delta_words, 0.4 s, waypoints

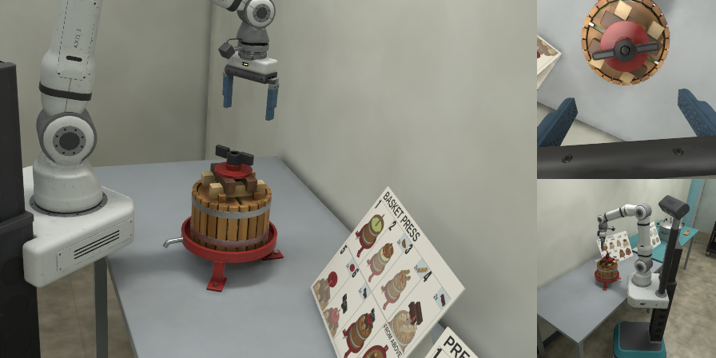R -7 493 1547, -1 100 -1, -82 0 58, 110. Base. Camera 1629, 3 39 92, 100 -8 0

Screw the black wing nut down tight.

done
